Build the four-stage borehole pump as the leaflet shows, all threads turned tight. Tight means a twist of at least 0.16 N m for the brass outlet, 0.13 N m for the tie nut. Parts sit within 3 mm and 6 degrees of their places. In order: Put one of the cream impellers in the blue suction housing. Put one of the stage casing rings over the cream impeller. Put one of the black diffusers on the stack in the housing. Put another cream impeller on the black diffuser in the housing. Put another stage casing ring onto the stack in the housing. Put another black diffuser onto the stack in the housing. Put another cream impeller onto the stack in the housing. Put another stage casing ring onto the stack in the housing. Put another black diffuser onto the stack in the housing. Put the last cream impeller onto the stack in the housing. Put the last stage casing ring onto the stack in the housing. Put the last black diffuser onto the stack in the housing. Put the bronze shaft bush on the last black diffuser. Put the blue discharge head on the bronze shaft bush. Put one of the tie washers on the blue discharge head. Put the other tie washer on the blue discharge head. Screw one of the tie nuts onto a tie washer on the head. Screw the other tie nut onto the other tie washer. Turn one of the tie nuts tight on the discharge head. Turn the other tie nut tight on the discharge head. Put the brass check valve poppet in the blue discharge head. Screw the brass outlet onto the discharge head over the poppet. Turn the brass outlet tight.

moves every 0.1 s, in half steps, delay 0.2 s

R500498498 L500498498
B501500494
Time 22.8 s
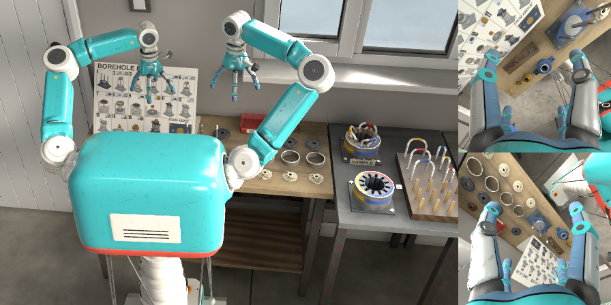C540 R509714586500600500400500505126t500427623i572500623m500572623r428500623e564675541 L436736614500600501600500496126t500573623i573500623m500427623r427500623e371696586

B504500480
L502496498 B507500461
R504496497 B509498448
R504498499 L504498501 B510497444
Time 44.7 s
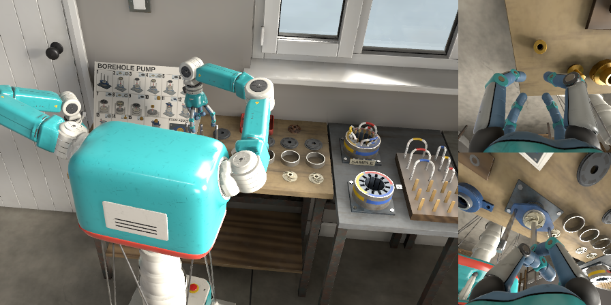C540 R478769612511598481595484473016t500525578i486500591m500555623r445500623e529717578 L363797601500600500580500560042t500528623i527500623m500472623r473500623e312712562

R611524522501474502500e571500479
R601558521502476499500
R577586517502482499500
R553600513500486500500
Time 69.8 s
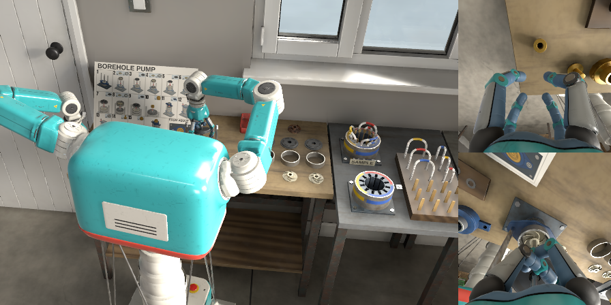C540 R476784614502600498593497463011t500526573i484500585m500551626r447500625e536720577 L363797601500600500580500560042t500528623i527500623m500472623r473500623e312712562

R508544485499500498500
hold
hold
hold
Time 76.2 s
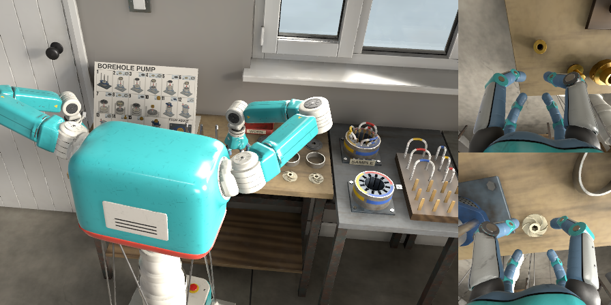C540 R512799591500600500552500415068t500459623i541500623m500540623r459500623e572722557 L363797601500600500580500560042t500528623i527500623m500472623r473500623e312712562

hold
R499518498
R501538498
R501544498
R501540498
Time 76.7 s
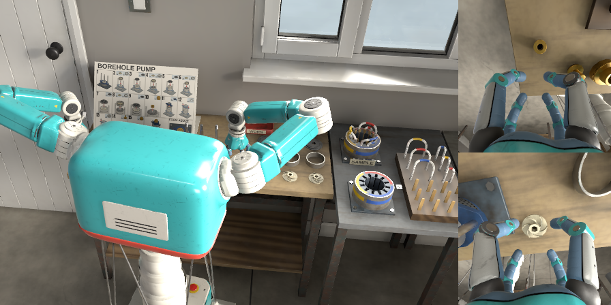C540 R512800591500600500552500415068t500459623i541500623m500540623r459500623e572723557 L363797601500600500580500560042t500528623i527500623m500472623r473500623e312712562

R499532498
R499522498
R499510498
R499502498
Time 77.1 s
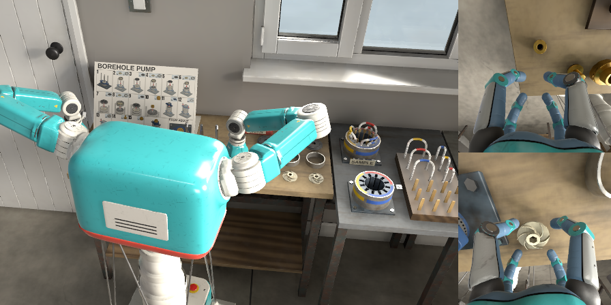C540 R512809590500600500552500415068t500459623i541500623m500540623r459500623e571728559 L363797601500600500580500560042t500528623i527500623m500472623r473500623e312712562

hold
hold
Rt500505500i492500500m500492500r505500500
Ri490500500m500490500
Rt500505500i495500500m500495500
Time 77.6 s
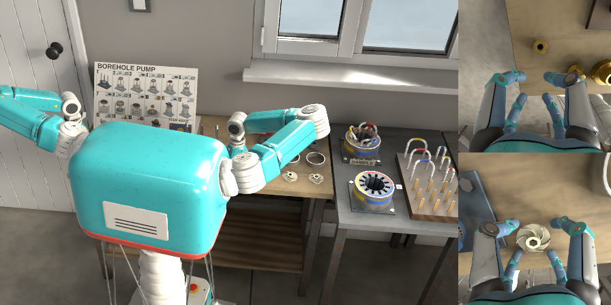C540 R512811591500600500552500415068t500459623i541500623m500541623r459500623e571729559 L363797601500600500580500560042t500528623i527500623m500472623r473500623e312712562

Rt500505500i495500500m500496500r505500500
Rt500505500i496500500m500496500r505500500
Rt500504500r505500500
Rt500501500i499500500m500499500r502500500
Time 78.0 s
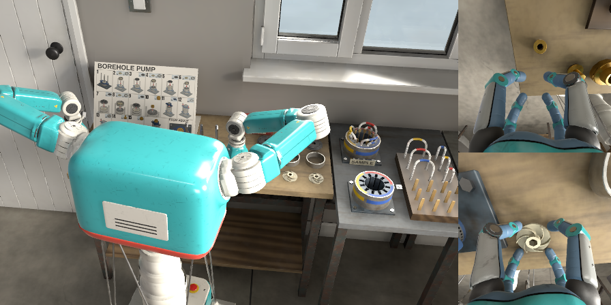C540 R512811591500600500552500415056t500466623i535500623m500535623r464500623e571729559 L363797601500600500580500560042t500528623i527500623m500472623r473500623e312712562

Rt500511497i486500496m500485496r515500496
Rt500520492i472500489m500471489r529500488
Rt500525488i467500483m500465483r535500483
R499482498t500521491i472500487m500470487r530500487
R499450498t500517493i476500490m500474490r525500490
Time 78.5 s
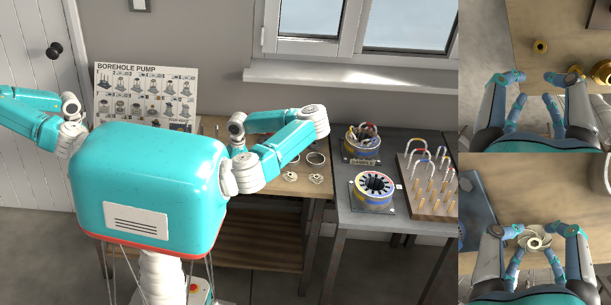C540 R512811590500600500552500415049t500470623i530500622m500532622r468500623e571729559 L363797601500600500580500560042t500528623i527500623m500472623r473500623e312712562

R498414501502500499500t500515495i479500492m500477492r523500492e503446489 Le499500498
R494390500t500514495i481500493m500479493r521500493e499434488
R490380501t500513495i482500493m500480493r520500493e496434486
R485380504t500512496i483500494m500481494r519500494
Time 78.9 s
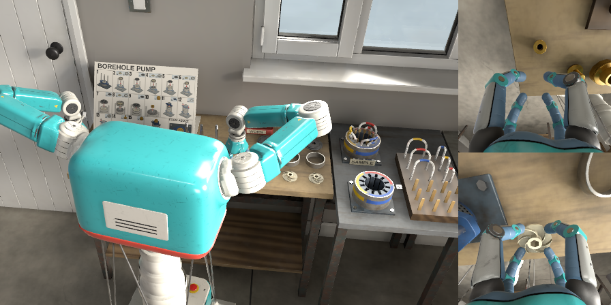C540 R512801591500600500552500415048t500470622i530500622m500532622r468500622e572723557 L363797601500600500580500560042t500528623i527500623m500472623r473500623e312712562

R477382508i484500495m500482494r518500494
R466384513500498500500t500511496r517500494
R450396522i485500495m500483495
R430414531498498501500r517500495
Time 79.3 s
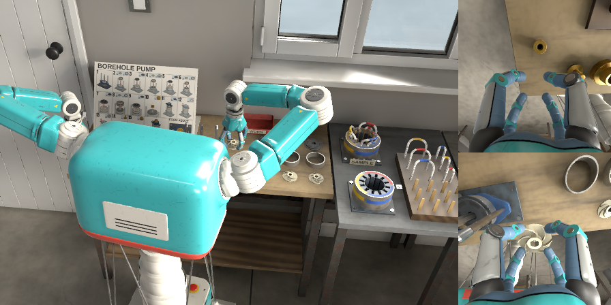C540 R509775592500600501552501415049t500470623i530500622m500532622r468500623e570709555 L363797601500600500580500560042t500528623i527500623m500472623r473500623e312712562

R413446538498496501500e418472549
R404486542500496500500
R415518537
R441536528502498499500
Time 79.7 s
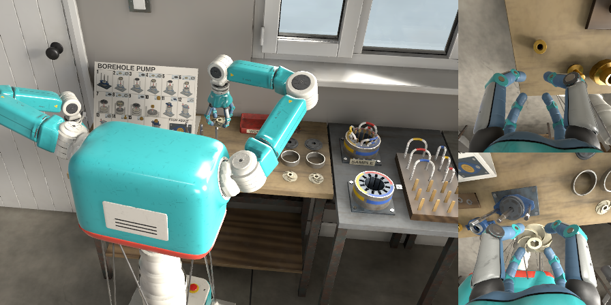C540 R494757599500600500554500416049t500470623i530500622m500532622r468500623e557701562 L363797601500600500580500560042t500528623i527500623m500472623r473500623e312712562

R467532515
hold
R498502501
hold
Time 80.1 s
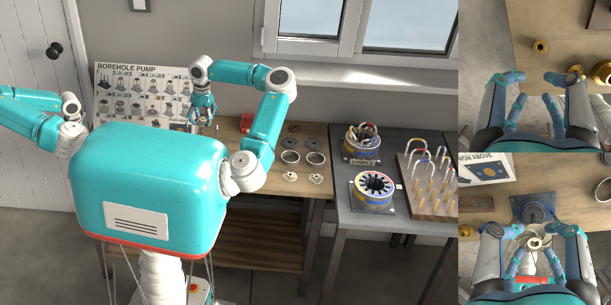C540 R480763605501600500555500417049t500470623i530500622m500532622r468500623e544704570 L363797601500600500580500560042t500528623i527500623m500472623r473500623e312712562

R499498498
hold
hold
hold
R500504500500496500500
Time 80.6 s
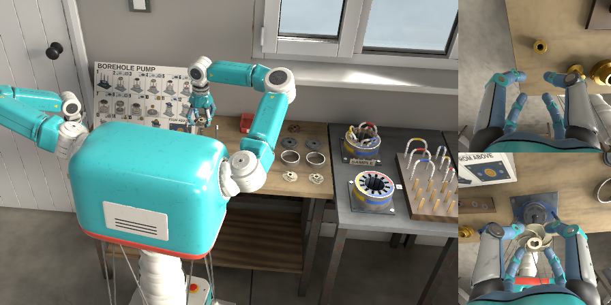C540 R480764605500600501555500417049t500470623i530500622m500532622r468500623e543704571 L363797601500600500580500560042t500528623i527500623m500472623r473500623e312712562

R501510502500492500500
R500518500
R500520500
R499524498
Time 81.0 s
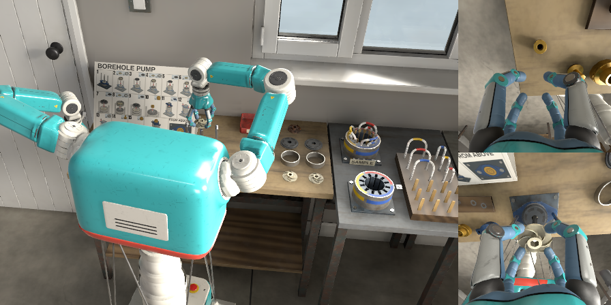C540 R480766606500600500558500419049t500470623i530500622m500532622r468500623e543705571 L363797601500600500580500560042t500528623i527500623m500472623r473500623e312712562

R499532498
R500548500
R500562500
R499570498
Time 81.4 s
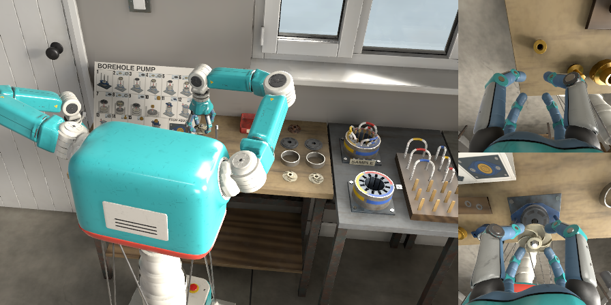C540 R480773606500600501558500419049t500470623i530500622m500532622r468500623e544708572 L363797601500600500580500560042t500528623i527500623m500472623r473500623e312712562

R499566498
R499540498
R499512498
hold
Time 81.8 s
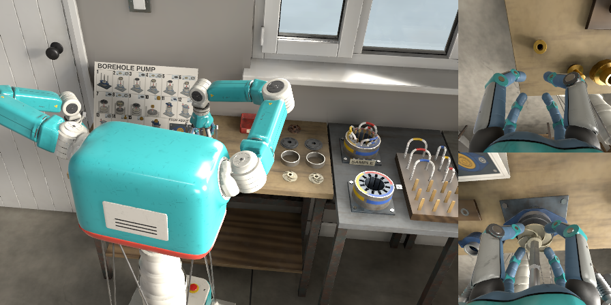C540 R480787605500600500558500419049t500470623i530500622m500532622r468500623e543716574 L363797601500600500580500560042t500528623i527500623m500472623r473500623e312712562

R500498500m499482494r517501494
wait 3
Rt500506499i492500498m500491498r509500498
R499496498500498500500t500501500i499500500m500499500r501500500
Rt500498500i501500500m500501500r499500500
R499490498500502500500t500497500i503500500m500503500r498500500
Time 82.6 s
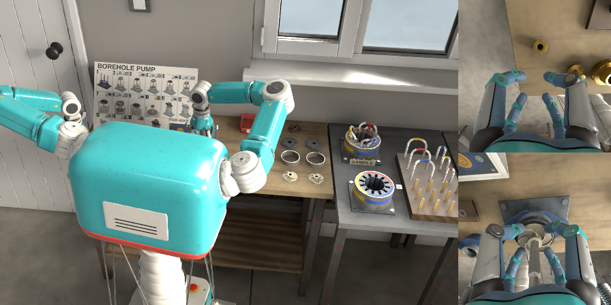C540 R480788606500600500558500419050t500469623i530500623m500533623r467500623e543717575 L363797601500600500580500560042t500528623i527500623m500472623r473500623e312712562

R499460498t500496500i504500500m500503500r497500500
R499426498t500492500i509500500m500508500r492500500
R501396498t500484500i516500500m500515500r485500500
R508384498m500513500r487500500e504438478
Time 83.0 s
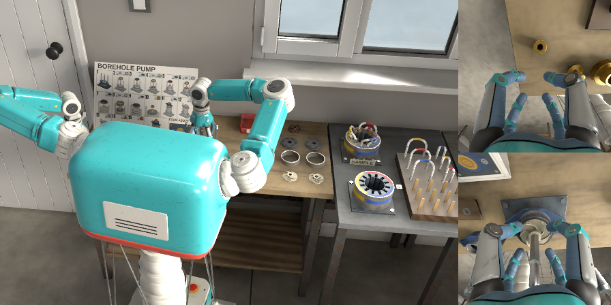C540 R480782605500600500558500418057t500466623i534500623m500536623r465500623e543716574 L363797601500600500580500560042t500528623i527500623m500472623r473500623e312712562

R546410500500498500500i510500500
R590448503
R618490506
R622520507498498501500
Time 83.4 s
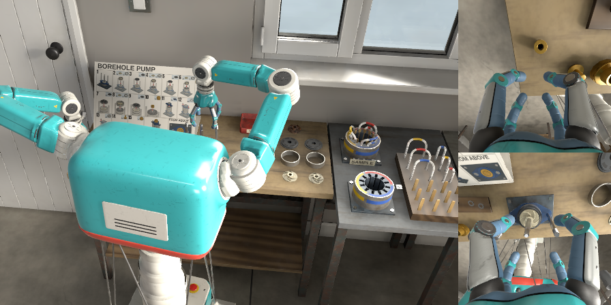C540 R487762606500600501558501419084t500451623i548500623m500549623r451500623e547704569 L363797601500600500580500560042t500528623i527500623m500472623r473500623e312713562

R619538505
R618548506
R613558505502498499500e560530455
R607566504e549530460
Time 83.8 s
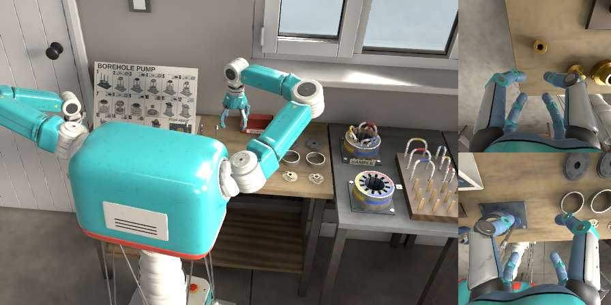C540 R513767607500600500559500419085t500451623i549500623m500549623r451500623e565708560 L363797601500600500580500560042t500528623i527500623m500472623r473500623e312713562

R597576505
R584584504
R557580503
R529566500
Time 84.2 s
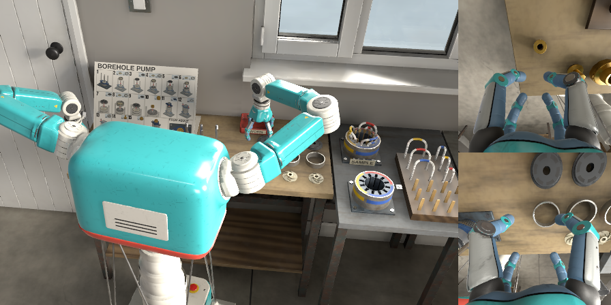C540 R536784609499600500560500420085t500451623i549500623m500549623r451500623e576716551 L363797601500600500580500560042t500528623i527500623m500472623r473500623e312712562

R510536499
hold
hold
hold
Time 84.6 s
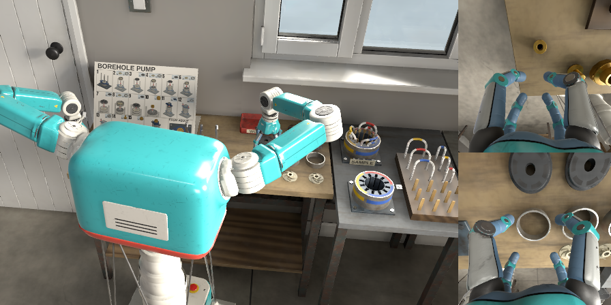C540 R542796609500600500560500420085t500451623i549500623m500549623r451500623e579723549 L363797601500600500580500560042t500528623i527500623m500472623r473500623e312712562

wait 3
R498518499
R498538499
R499546496499498498500
R499542498
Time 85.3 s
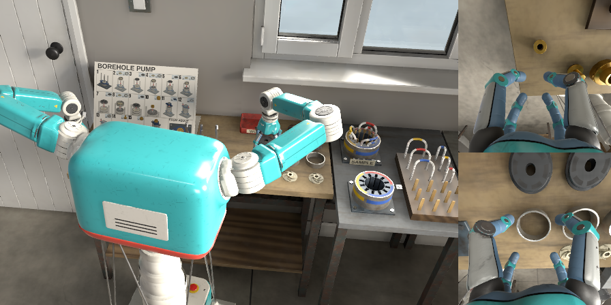C540 R542797609500600500560500420085t500451623i549500623m500549623r451500623e579724550 L363797601500600500580500560042t500528623i527500623m500472623r473500623e312712562

R498532499500500500500
R499522498
R502510499
hold
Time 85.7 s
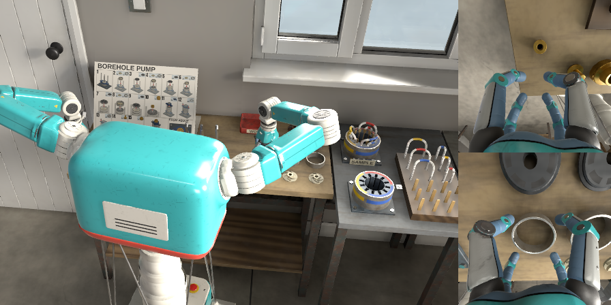C540 R541807609500600500561500421085t500451623i549500623m500549623r451500623e578729551 L363797601500600500580500560042t500528623i527500623m500472623r473500623e312712562

R499498498
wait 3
Rt500509500i491500500m500491500r509500500
Rt500504500i495500500m500495500r505500500
Rt500513499i481500498m500481498r519500498
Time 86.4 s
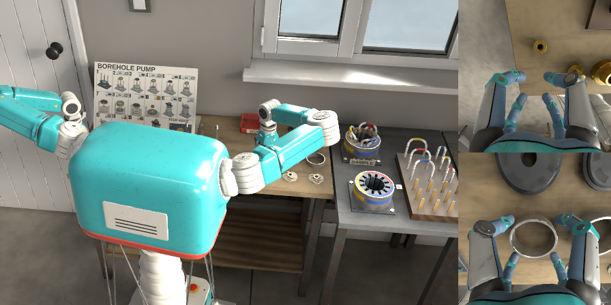C540 R542808609500600500561500420085t500451623i549500623m500549623r451500623e578730551 L363797601500600500580500560042t500528623i527500623m500472623r473500623e312712562

Rt500499500i495500500m500495500r505500500
Rt500499500i500500501m500495500r499500500
Rt500511498i485500497m500486497r515500497
Rt500524494i468500490m500470490r532500490
Rt500532490i457500481m500459482r543500482
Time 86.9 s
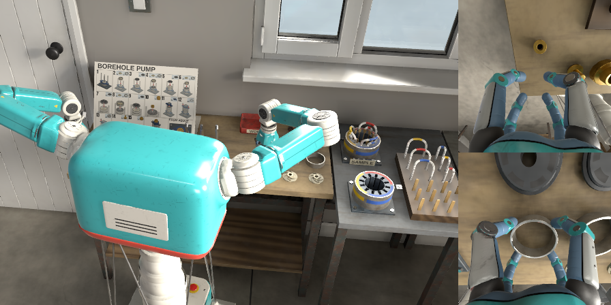C540 R542808609500600500561500420069t500458623i541500623m500539623r459500623e578730551 L363797601500600500580500560042t500528623i527500623m500472623r473500623e312712562

R498478499i459500482
R498442499r541500482
R487408499e500450494 Le500500500
R472388497
R453386494500498500500
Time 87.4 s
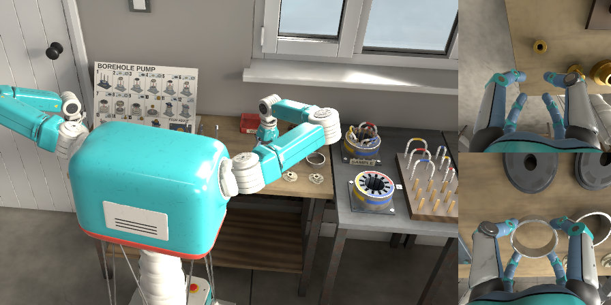C540 R541801609500600500560500420067t500459623i540500623m500539622r460500623e579727550 L363797601500600500580500560042t500528623i527500623m500472623r473500623e312712562

R436392494
R420402495
R405412492500498500500
R396424491
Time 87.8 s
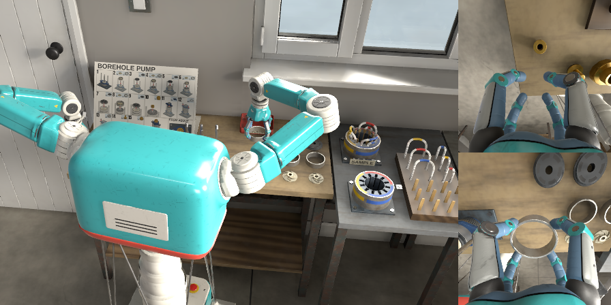C540 R532780608500600500561500421067t500459623i540500623m500539622r460500623e576715551 L363797601500600500580500560042t500528623i527500623m500472623r473500623e312712562

R392436492498498501500e437460542
R386446493
R382458492500498500500
R383480490
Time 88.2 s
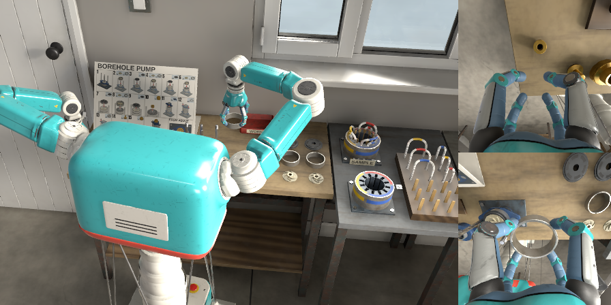C540 R507762607500600500562499422067t500459623i540500623m500539622r460500623e564706559 L363797601500600500580500560042t500528623i527500623m500472623r473500623e312712562

R390510492500498500500
R418550495
R462590498
R495602497
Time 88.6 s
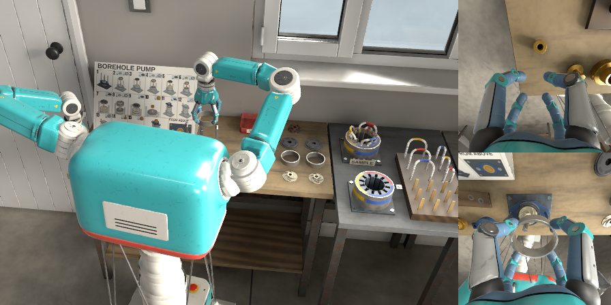C540 R485760605501600500563499422066t500459623i540500623m500539622r460500623e547703569 L363797601500600500580500560042t500528623i527500623m500472623r473500623e312712562

R504586499
R499556498
R499522498
hold
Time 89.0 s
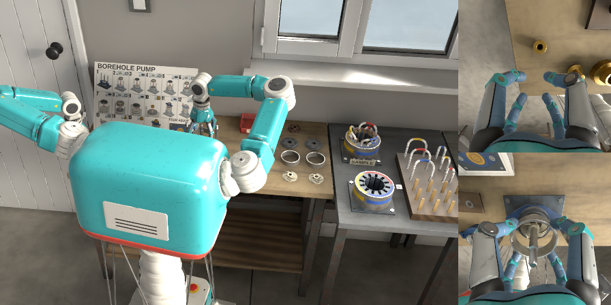C540 R480781605501600499563499423066t500459623i540500623m500539622r460500623e544713573 L363797601500600500580500560042t500528623i527500623m500472623r473500623e312712562

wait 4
Ri459501482r541501483
Ri459501482r541501483
Ri459501482r541501482
Ri459501482r541501482
R499500498i459501482r541501482
R498506501i459502482r541502482
R498512501i459502482r541502482
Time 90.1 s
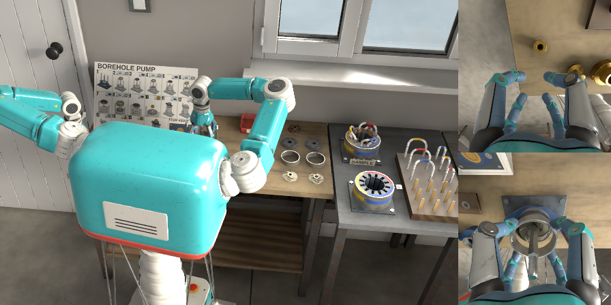C540 R480783605500600500563500423066t500459623i540500623m500539622r460500623e544715574 L363797601500600500580500560042t500528623i527500623m500472623r473500623e312712562

R500514500i459502482r541502482
R499514498i459502482r541502482
R499512498i459502482r541502482
R499506498i459502482r541502482e498500501
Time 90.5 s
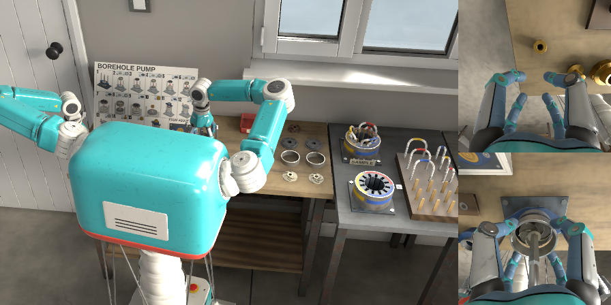C540 R480786605500600500563500423066t500459623i540500623m500539622r460500623e544716574 L363797601500600500580500560042t500528623i527500623m500472623r473500623e312712562

Ri459502482r541502482e498498501
Ri459502482r541502482
Ri459502482r541502482
Ri459502482r541502482
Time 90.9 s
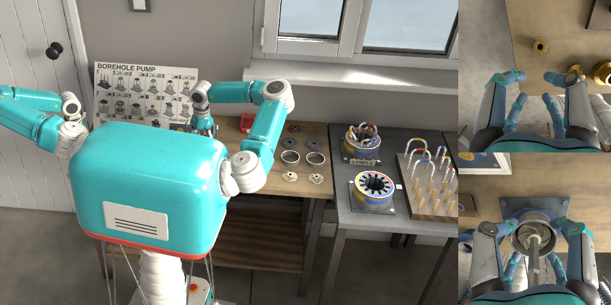C540 R480788605500600500563500423066t500459623i540500623m500539622r460500623e543717574 L363797601500600500580500560042t500528623i527500623m500472623r473500623e312712562

Ri459502482r541502482
Ri459502482r541502482
Ri459502482r541502482
Ri459502482r541502482
Rt500516496i477501494m500478494r523501494
R500498500500498500500t500500501i499500500m500499500r501500500
Rt500499500i501500500m500501500r499500500
Rt500497500i502500500m500502500r498500500
R499478498500502500500t500497500i503500500m500503500r497500500
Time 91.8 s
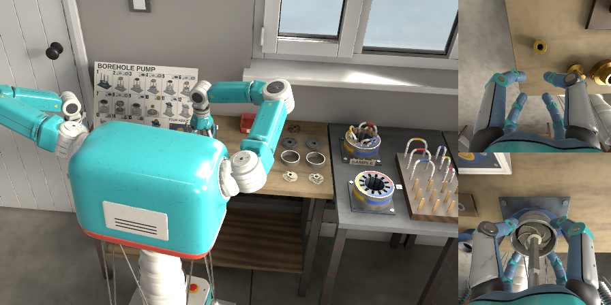C540 R480788605500600500564500423068t500458623i540500623m500539623r459500623e543717574 L363797601500600500580500560042t500528623i527500623m500472623r473500623e312712562

R499440498t500493500i508500500m500509500r493500500
R501404498500496500500t500485500i517500500m500517500r484500500
R503386497500490500500t500479500i523500500m500523500r478500500
R515400502500468500500t500482500i520500500m500521500r480500500
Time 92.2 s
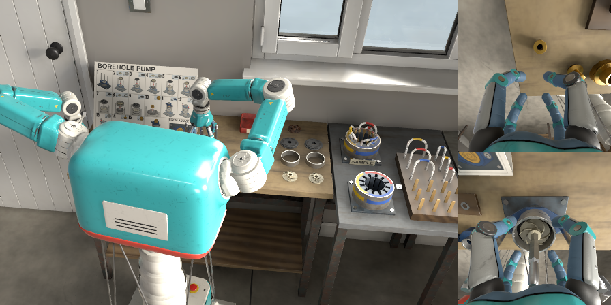C540 R480784605500600500563500423074t500455623i543500623m500542623r456500623e544714574 L363797601500600500580500560042t500528623i527500623m500472623r473500623e312712562

R536434511500434500500t500488500
R559462519500412500500
R573478526502404499500r498500500e544508480
R580488526502402499500t500501500
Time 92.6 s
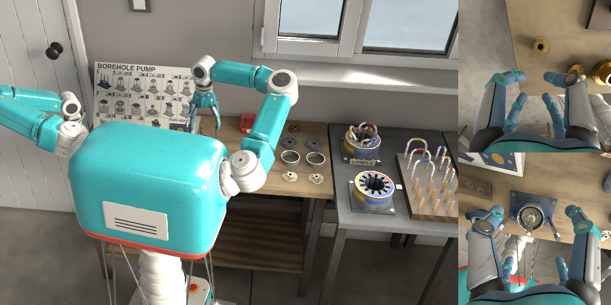C540 R484762606500600500582500442123t500431623i568500623m500568623r432500623e547706570 L363797601500600500580500560042t500528623i527500623m500472623r473500623e312712562

R582494528502404499500
R587502530502404499500
R589510530501404498500
R586520529501402498500
